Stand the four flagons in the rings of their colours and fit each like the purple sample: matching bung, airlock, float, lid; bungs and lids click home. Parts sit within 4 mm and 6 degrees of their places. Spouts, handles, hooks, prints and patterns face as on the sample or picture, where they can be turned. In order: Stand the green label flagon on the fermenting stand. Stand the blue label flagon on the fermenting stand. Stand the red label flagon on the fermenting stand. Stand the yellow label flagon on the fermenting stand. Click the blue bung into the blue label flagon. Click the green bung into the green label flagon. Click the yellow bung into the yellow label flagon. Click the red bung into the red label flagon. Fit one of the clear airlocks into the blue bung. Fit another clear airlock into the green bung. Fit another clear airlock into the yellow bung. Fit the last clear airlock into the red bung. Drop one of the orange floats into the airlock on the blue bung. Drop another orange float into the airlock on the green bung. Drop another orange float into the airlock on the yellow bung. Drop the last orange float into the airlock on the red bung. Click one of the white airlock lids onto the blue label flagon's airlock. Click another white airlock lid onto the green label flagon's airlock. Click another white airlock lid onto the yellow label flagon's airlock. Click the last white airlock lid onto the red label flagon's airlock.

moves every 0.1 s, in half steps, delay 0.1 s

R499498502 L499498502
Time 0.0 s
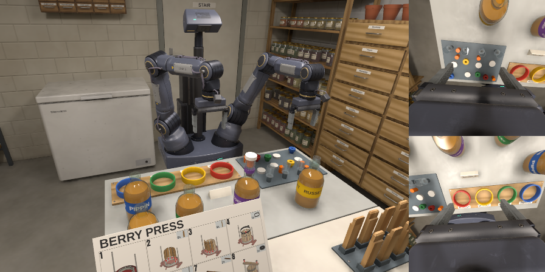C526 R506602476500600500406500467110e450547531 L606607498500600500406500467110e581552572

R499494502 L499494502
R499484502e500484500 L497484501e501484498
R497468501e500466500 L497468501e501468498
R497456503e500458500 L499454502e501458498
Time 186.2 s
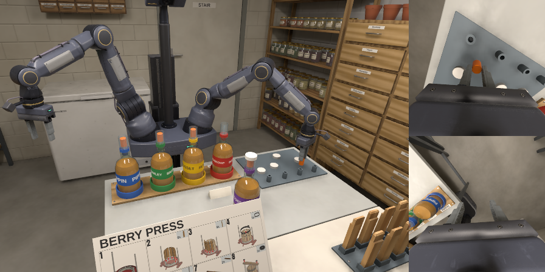C526 R350606461500600500402500518060e393520521 L625660521500600499426500432023e568553540

L429426491500508500500
L420430492500510500500
L418432491502510501500
L416432490502512501500
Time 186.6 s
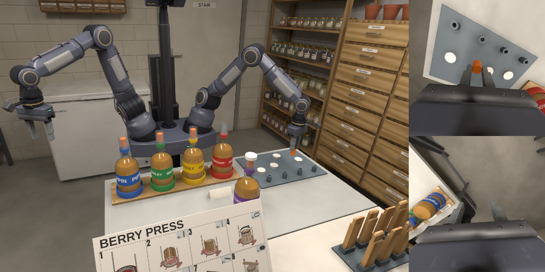C526 R350606461500600500402500518060e393520521 L608642518501600499422500438023e553535547

L416432490502512501500
L416432490499510502500
L419432489499510502500
L419432489500512500500
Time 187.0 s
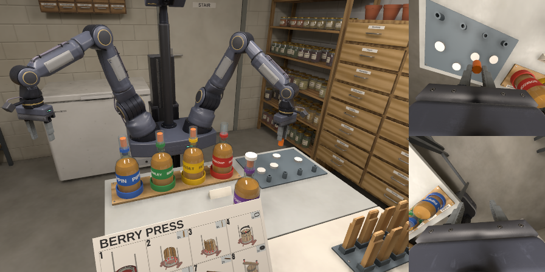C526 R350606461500600500402500518060e393520520 L590628516501600499417500445023e541525559

L416432490500512500500
L418432491501512503500
L419432489501512503500
L417432488500512500500
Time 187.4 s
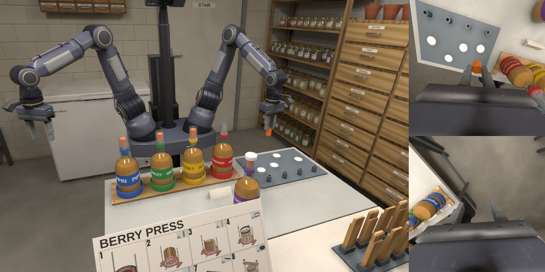C526 R350606461500600500402500518060e393520520 L574615514500600500413500452023e536521570

L418434491500512500500
L416436490499512502500
L412438489501512503500
L412444489502510501500
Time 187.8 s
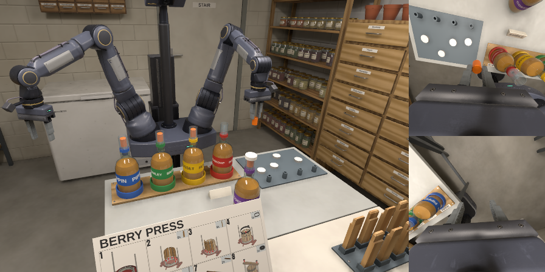C526 R350606461500600500402500518060e393520520 L556601511501600499409500460023e534521582

L406450489500510500500
L404460490499510502500
L402480489499510502500
L409500487499508502500
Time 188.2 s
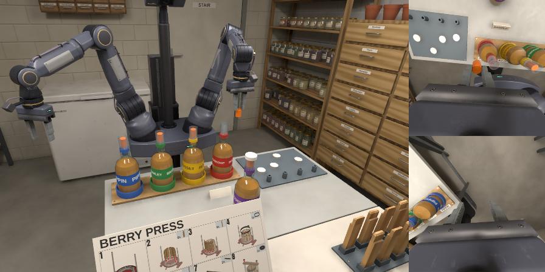C526 R350606461500600500402500518060e393520520 L536591508501600500406500467023e534521586

L433518492
L463528497499504502500
L485520499
hold
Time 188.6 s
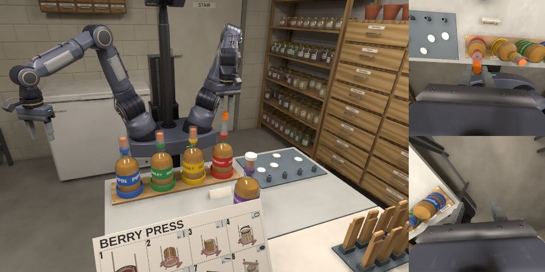C526 R350606461500600500402500518060e393520520 L523596506500600499404500470023e534521583

L501500503500500500500
hold
hold
hold
L501500503
hold
hold
L501500503
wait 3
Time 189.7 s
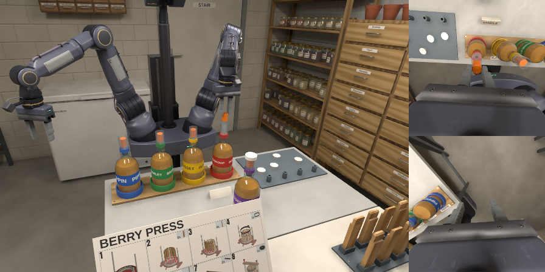C526 R350606461500600500402500518060e393520520 L524596506500600500404500470023e534520583

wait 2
L501514503
L501528503
L501534503
L500532504
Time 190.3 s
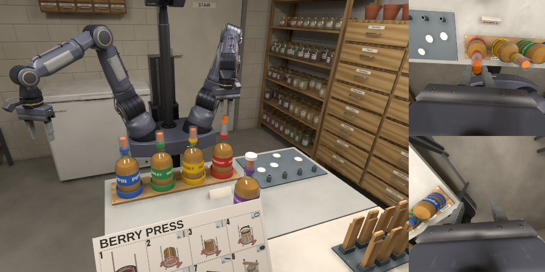C526 R350606461500600500402500518060e393520520 L524600506500600500404500470023e533520582

L500528504
L499526502
L499518502
L501508503500500500513
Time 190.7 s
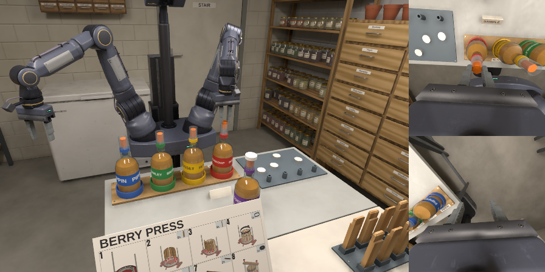C526 R350606461500600500402500518060e393520520 L524606507500600500404500470023e533520580

hold
hold
hold
hold
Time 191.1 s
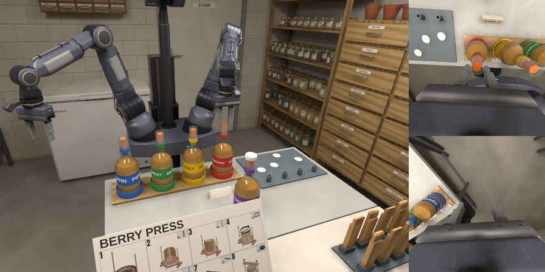C526 R350606461500600500402500518060e393520520 L524607507500600500404500470036e533520579

hold
hold
hold
hold
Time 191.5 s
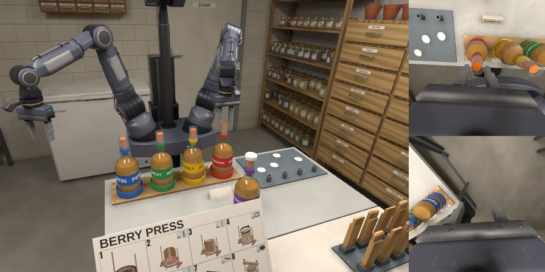C526 R350606461500600500402500518060e393520520 L524607507500600500404500470036e533520579

hold
hold
hold
L506476502500498500500
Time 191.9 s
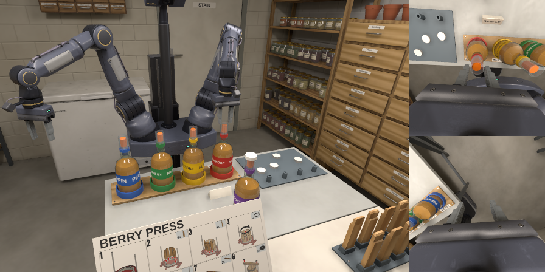C526 R350606461500600500402500518060e393520520 L524607507500600500404500470036e533520579

L518454503
L553452507500496500500
L586468510500492500506
L598502511500490500500
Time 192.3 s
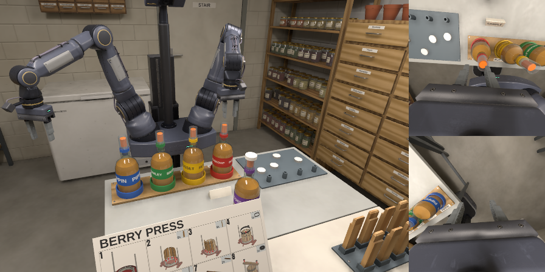C526 R350606461500600500402500518060e393520520 L532599507500600500405500468036e534521583

L588536509500490500511
L574568508501490498500
L561588508501490498504
L555598508500490500500e496496441
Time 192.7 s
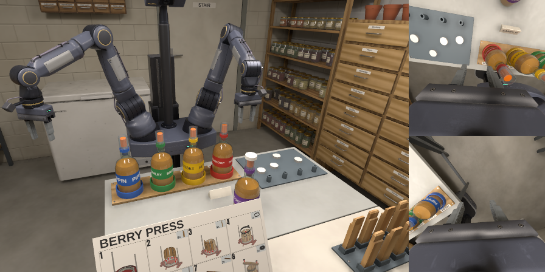C526 R350606461500600500402500518060e393520520 L551611509500600500408500460051e534520578

L551598506498488499505
L549598505499488497500
L550602508500488500500
L551598506500490500500
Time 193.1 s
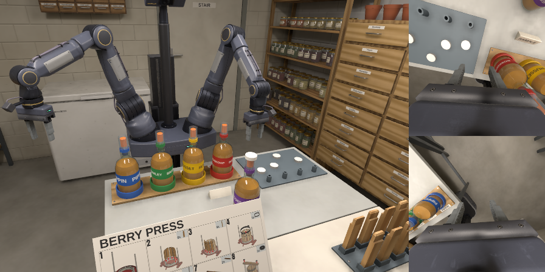C526 R350606461500600500402500518060e393520520 L560630510500600500412500453056e534521566

L551598506498490499500
L545596506498492499500
L538594506498492499500
L525578503
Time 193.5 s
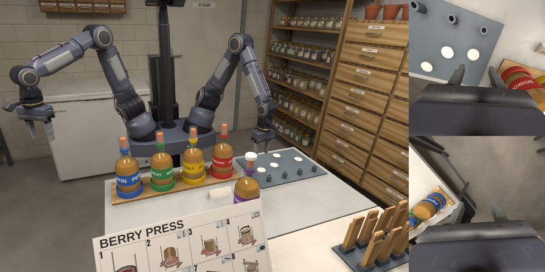C526 R350606461500600500402500518060e393520520 L572654511500600500415500447056e544531544

L512556502501496498500
L504528501
L499508502498500499500
hold
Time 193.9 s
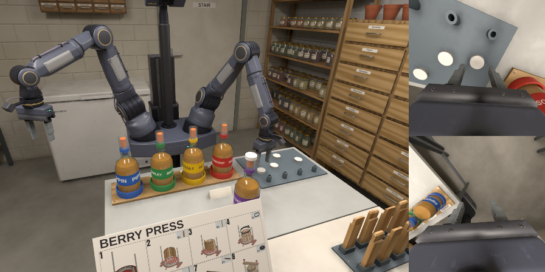C526 R350606461500600500402500518060e393520520 L573662511500600501416500445056e547535539

hold
L499514502
L499530502
L502540501
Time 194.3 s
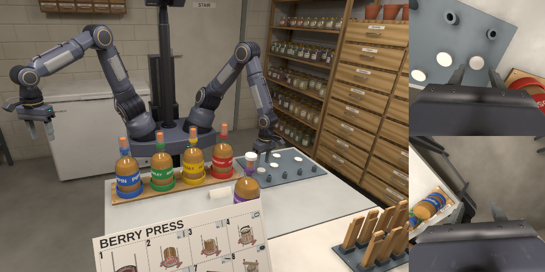C526 R350606461500600500402500518060e393520520 L573664511500600500416500445056e548536539

L502542501
L499536502
L499526502
L499512502
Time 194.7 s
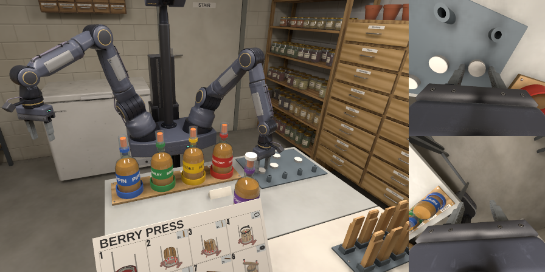C526 R350606461500600500402500518060e393520520 L573672511500600500416500446056e552541534

hold
hold
L499500502500500500480
hold
hold
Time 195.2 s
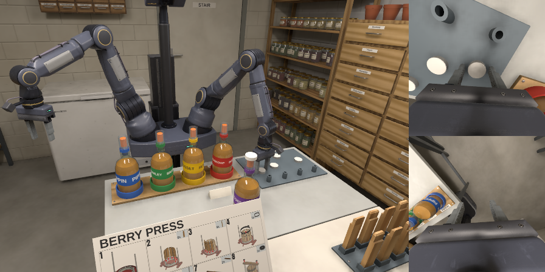C526 R350606461500600500402500518060e393520520 L573674511500600500416500445056e552543533

hold
hold
hold
L499498502500500500493
L499498502500500500504
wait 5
L498474499
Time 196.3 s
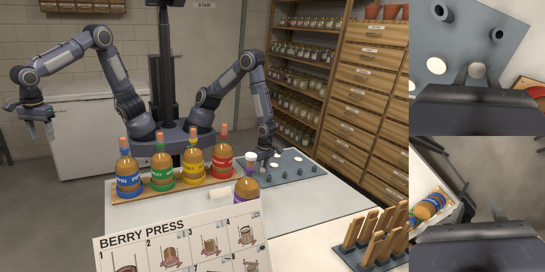C526 R350606461500600500402500518060e393520520 L573674511500600500416500445041e552543533

L496446500500502500500
L487422500500504500500
L478406496500508500500
L470396493500510500500
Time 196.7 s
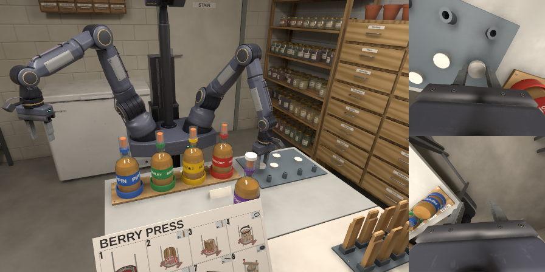C526 R350606461500600500402500518060e393520520 L571661510500600500415500447041e545532541

L469396493500510500500
L469394493502510501500
L466394494502510501500
L466394494500510500500
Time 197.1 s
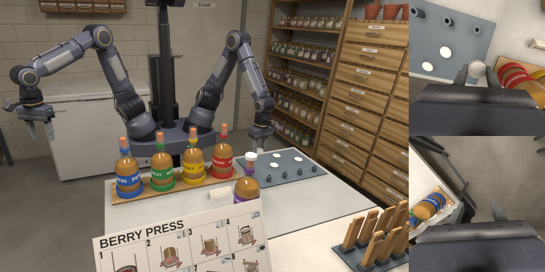C526 R350606461500600500402500518060e393520520 L566642509500600500412500453041e538524553

L465396491500510500500
L463398491501512503500
L459400489501512503500
L447406487500512500500
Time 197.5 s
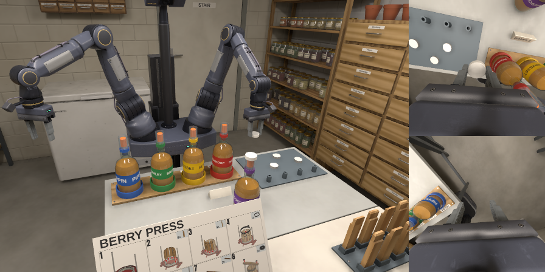C526 R350606461500600500402500518060e393520520 L558619507500600500408500460041e533520569

L435416485500512500500
L422428482500514500500
L410442477500514500500
L402460477500512500500
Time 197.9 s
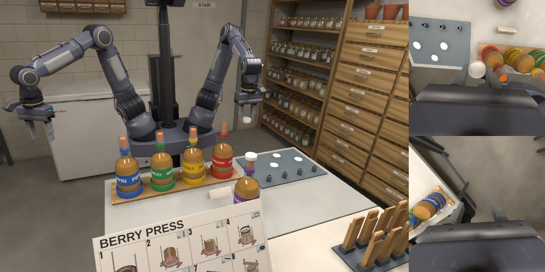C526 R350606461500600500402500518060e393520520 L545601503500600500405500469041e533520578

L398476475499512502500
L396488474499512502500
L395496474500514500500
L396500474500514500500
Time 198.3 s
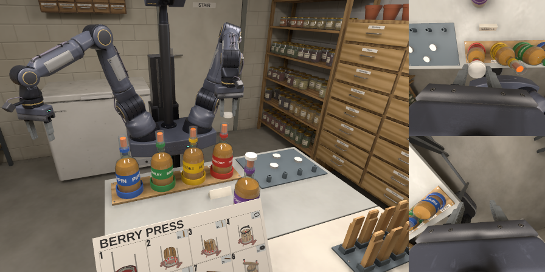C526 R350606461500600500402500518060e393520520 L520595497501600500402501479041e529519571

L396500474499512502500
L394498476499512502500
L396498476499512502500e453498453
L393498473499514502500
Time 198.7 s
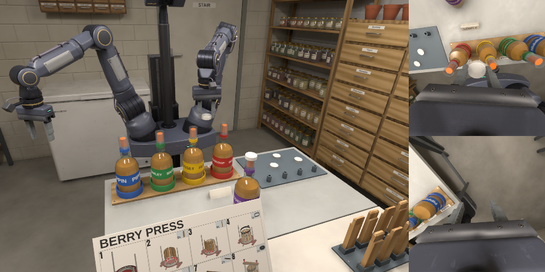C526 R350606461500600500402500518060e393520520 L497595491501600500401501489041e521518561

L395500474500514500500
L396500474500512500500
L398498475499512502500
L394498476499512502500
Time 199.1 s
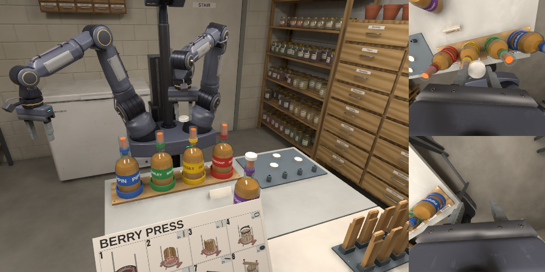C526 R350606461500600500402500518060e393520520 L477595485501600501400501497041e513519553

L394500476499512502500
L396500474497510501500
L398498475497510501500
L396500474499510502500
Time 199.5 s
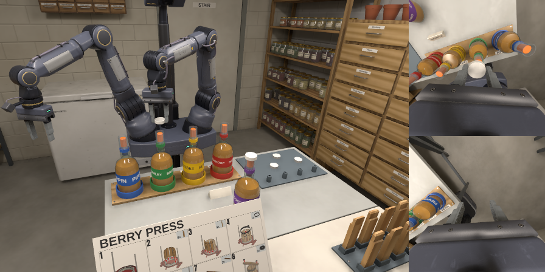C526 R350606461500600500402500518060e393520521 L454595479500600500400500506041e499523542

L398502475500510500500
L398508475500510500500
L408512479499508502500
L433518486499506502500
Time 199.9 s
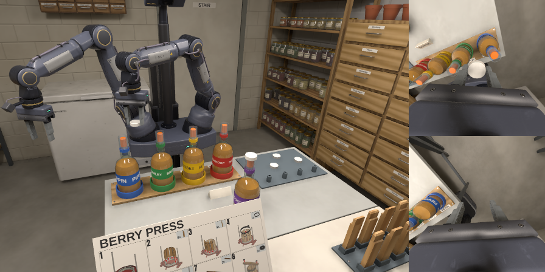C526 R350606461500600500402500518060e393520521 L429596473501600501401501514041e479534530

L460522492
L482516497
hold
hold
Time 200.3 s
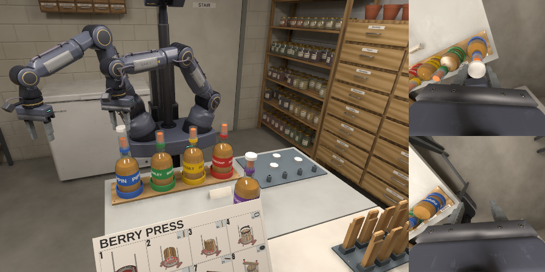C526 R350606461500600500402500518060e393520521 L421600470500600500401500516041e475538527

hold
hold
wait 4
L501514503
L501528503
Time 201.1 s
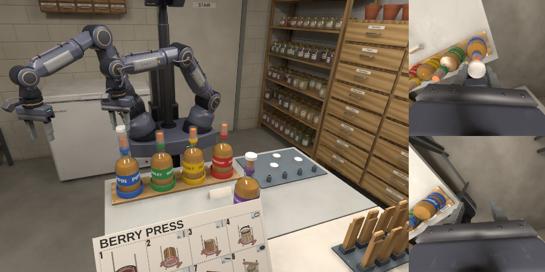C526 R350606461500600500402500518060e393520521 L421600470500600500401500516041e475538527

L501530503
L501522503
L501516503
L501512503
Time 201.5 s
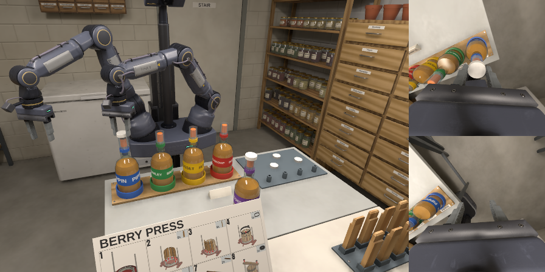C526 R350606461500600500402500518060e393520521 L421606471500600500401500516041e475538527

hold
L501502503
hold
hold
L501508503500502500490
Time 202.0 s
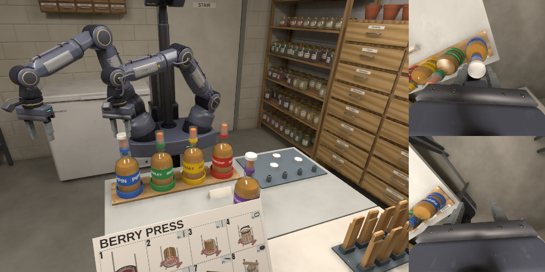C526 R350606461500600500402500518060e393520521 L421608470500600500401500516041e475539527

L501518503
L501524503
L501530503
L501532503
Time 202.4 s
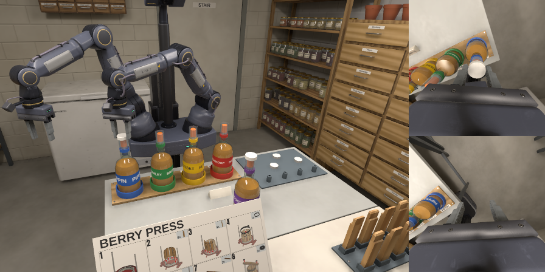C526 R350606461500600500402500518060e393520521 L421609470500600500401500517041e475539527

hold
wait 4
L501516503
L501504503501500498513
L501500503
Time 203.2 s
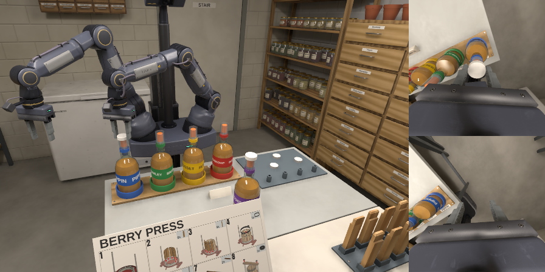C526 R350606461500600500402500518060e393521520 L421609471500600500401500517041e474539527

hold
L501500503
hold
hold
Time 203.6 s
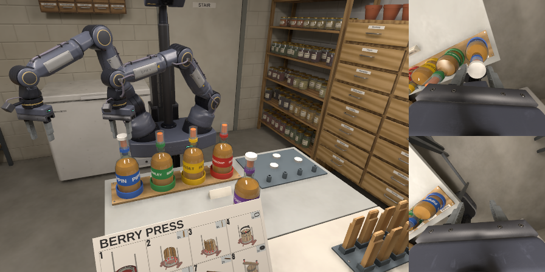C526 R350606461500600500402500518060e393520521 L421609470501600500401501517054e474539527

hold
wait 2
L505474504499498502500
L517452506
L549452516500496500500
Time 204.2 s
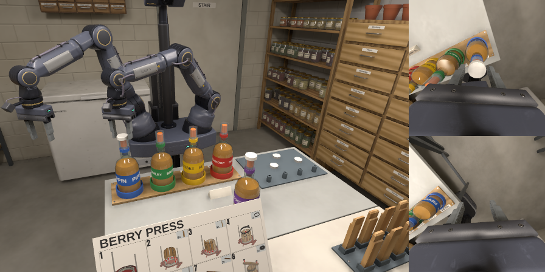C526 R350606461500600500402500518060e393520521 L421607471500600500401500516054e475538527

L582466526500492500500
L601480533500490500500
L608488536500488500500
L608494536501488498500
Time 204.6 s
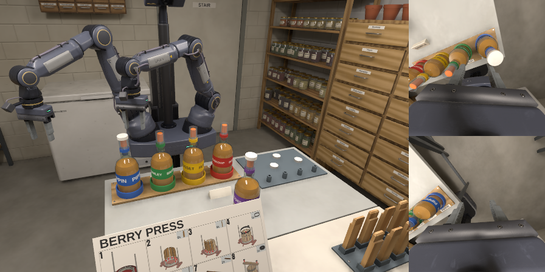C526 R350606461500600500402500518060e393520521 L436600475500600500401500511054e487529534

L605496534501488498500
L607496533500488500500
L609496534500488500500
L609496534501486498500
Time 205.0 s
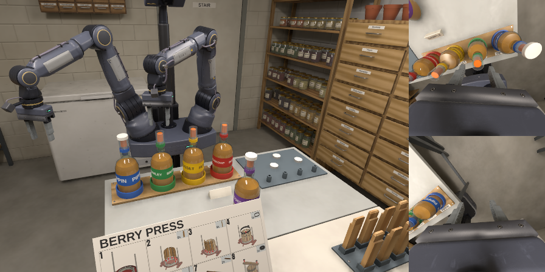C526 R350606461500600500402500518060e393520520 L459599482500600500400500502054e503521545

L606496535501486498500
L605494534500486500500
L607494533500486500500
L606496535500486500500
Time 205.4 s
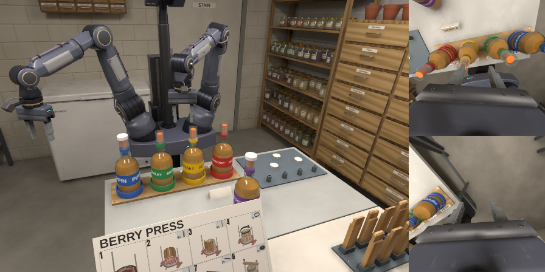C526 R350606461500600500402500518060e393520520 L482598489500600499400500492054e517518557

L608496536501486498500
L606496535501486498500
L605496534500486500500
L607496533500484500500
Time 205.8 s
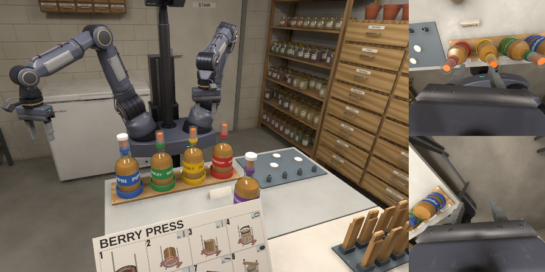C526 R350606461500600500402500518060e393520520 L505597496500600500402500481054e527518569

L607498533501484498500
L606500535501486498500
L603506534500486500503
L597526532500484500500
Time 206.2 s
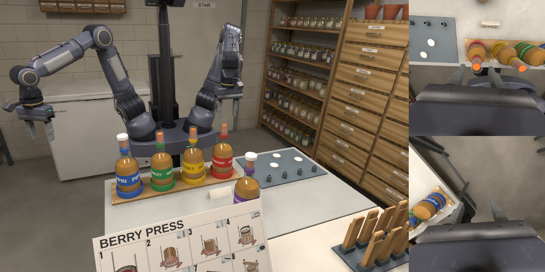C526 R350606461500600500402500518060e393520520 L528597503500600500404500470054e533520579

L593548530501484498500
L584564527501486498500
L578570525500486500500
L578576525500486500500
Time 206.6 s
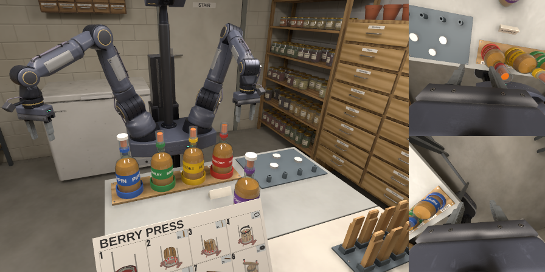C526 R350606461500600500402500518060e393520520 L548606509500600500408500460057e534520581

L575580523501486498500
L573582523499486497500e504502437
L573580523498488499500
L570578524500488500500
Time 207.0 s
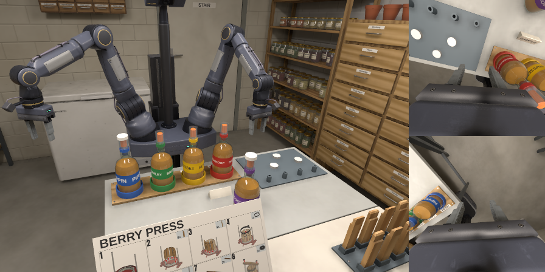C526 R350606461500600500402500518060e393520520 L565624514500600500413500450057e534520570

L574580525501488498500
L571578522499488497500
L571580522498488499500
L564582522498490499500
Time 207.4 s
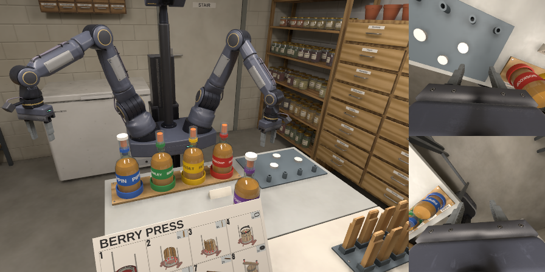C526 R350606461500600500402500518060e393520520 L580641519500600500418500443057e541525555

L557582519500492500500
L536568513500494500500
L515552506499496497500
L502526501499498497500
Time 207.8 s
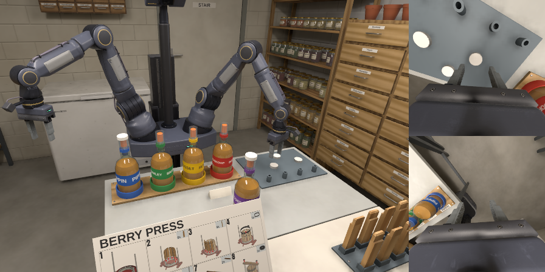C526 R350606461500600500402500518060e393520520 L592660522499600500422500437057e554537544

L499508502
hold
hold
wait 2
L498498499
